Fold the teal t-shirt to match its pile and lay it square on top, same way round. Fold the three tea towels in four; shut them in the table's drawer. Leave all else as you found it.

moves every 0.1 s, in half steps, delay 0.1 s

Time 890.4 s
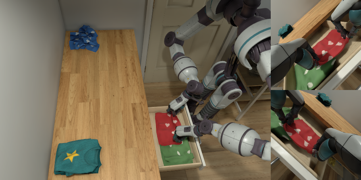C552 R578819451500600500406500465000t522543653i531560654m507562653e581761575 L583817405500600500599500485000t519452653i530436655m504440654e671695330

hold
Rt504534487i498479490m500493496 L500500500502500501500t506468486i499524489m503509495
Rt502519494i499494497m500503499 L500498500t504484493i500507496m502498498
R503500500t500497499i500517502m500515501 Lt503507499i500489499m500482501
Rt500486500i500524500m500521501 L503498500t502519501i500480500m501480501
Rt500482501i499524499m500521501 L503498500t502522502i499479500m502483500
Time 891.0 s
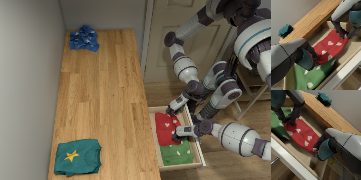C552 R578819451500600500406500465001t521545652i530565655m506568653e581761575 L583817405500600501599500485000t519451651i530432655m505435653e671694330

R502498501t500487501i500514499m500512501 L503498500t501515501i500486499m501487500
Rt500496501i500504500m500504501 L502498501t500505500i500496499m500493500
L502498501t500500501
R503500500t500501500m500499500 L502498501t500499500
L503498500t500499500
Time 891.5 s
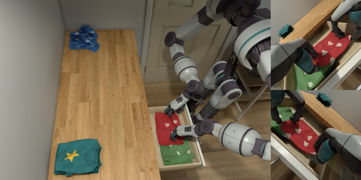C552 R578819451500600500406500465037t521529654i530587655m506587655e581761575 L584816405500600501599500485037t521471653i530413654m506414654e671694330

hold
hold
hold
R499476502 L500480500
R497454500 L497458500498500499500
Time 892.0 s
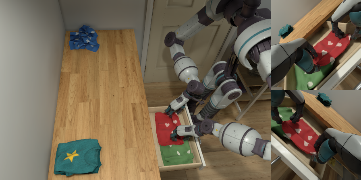C552 R579818451500600500406500465036t521530653i530586655m506586655e581761575 L584816405500600501599500485036t521470653i530414654m506414654e671693330

R496442499e484490495 L497446500
R496446499e482490493 L497448500
R496444499e482492491 L497448500
R496444499e483494492 L494448501
R482450503e481488498 L483454502500502500500
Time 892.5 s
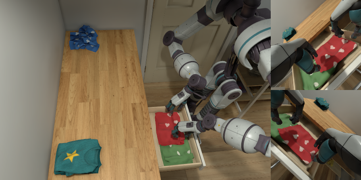C552 R578804451500600499406500465036t521530653i530586655m506586655e578759575 L583802405500600500599500485036t521470653i530414654m506414654e667682326

R465456505500500503500e477482507 L470458502500504503500
R455462508499500504500e474478510 L463464504500504503500
R457464509e474480513 L463466504502504504500
R457462509497500503500e474478513 L462464506501504506500
R455460508499498504500 L463464504501504506500
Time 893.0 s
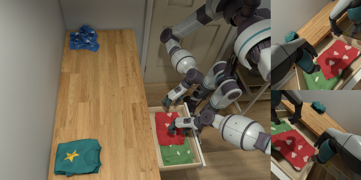C552 R569793453498600499407498464036t521530653i530586655m506586655e572755576 L575792406498600500598502482036t521470653i530414654m506414654e664675325

R455460508499498504500 L463464504502504504500
R457462509 L462464503502504504500
R457462509497500503500 L462464503
R457462509499500504500 L463466504499502504500
R457462509499500504500e474472513 L463464504501504506500
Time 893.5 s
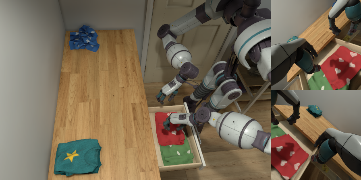C552 R559784455495600497407495464036t521530653i530586655m506586655e566749579 L567784406495600501598505479036t521470653i530414654m506414654e662674325

R458464507499498504500e473472511 L466466504
R472476506 L476478501500502503500
hold
R500498500 L499498502
hold
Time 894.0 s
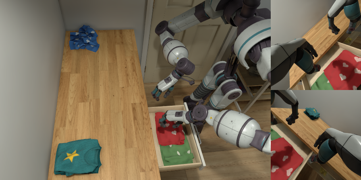C552 R551777457492600497408492463036t521530653i530586655m506586655e562745582 L560778407492600501597508477036t521470653i530414654m506414654e661674325

hold
R500502500
hold
hold
R469488516t500497500i500503500m500503500 L480490515t500504500i500496500m500496500
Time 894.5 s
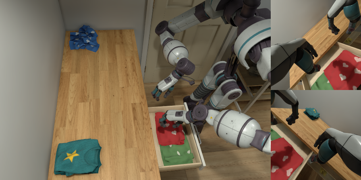C552 R551777456492600497408492463036t521530653i530586655m506586655e562745582 L560778407492600501597508477036t521470653i530414654m506414654e661674325

R438478532t500493500i500507500m500507500 L461478533t500507500i500493500m500492500
R418470542t500493500i500507500m500508500e479452552 L446470544t500507500i500493500
R419472543500498497500t500495500e477450551 L446472544500500497500
R419468543i500502500e480450548 L446472544
R421472541e486456546 L448474543
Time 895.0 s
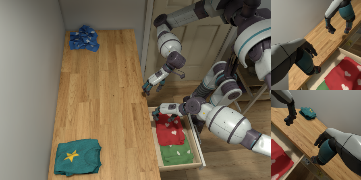C552 R535771465493600497408493462051t521523653i530594655m506594655e558737590 L549772416493600502597507477051t521477653i530406654m505406654e659692328

R422470540500500500500 L448470543e453576526
R421470541501500498500 L449472541500500500500
R422472543501498498500 L449472541
R421470541 L448472543
R421470541e491458534 L448472543498500499500
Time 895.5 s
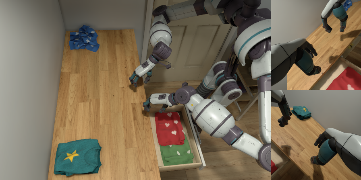C552 R515764475494600498408494461052t521522653i530594655m506595655e555726601 L536765427493600502597507477051t521478653i530406654m506406654e647711335

R422470540498498499500e491456531 L448472543
R421470541e492458529 L448472543
R422472540 L446472544501500498500
R420478536501500498500 L439478551
R419482527 L430484559
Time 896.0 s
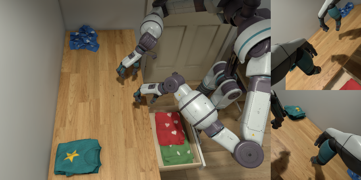C552 R495757485495600498409495460052t521522653i530594655m506595655e553716608 L522758438495600502597505477051t521478653i530406654m506406654e629725345

R416488522 L424488562
R416488522e484476497 L423488564500498500500
R417488523500498500500 L425488565
R419486524 L425488565498498499500
R420488523 L426486564
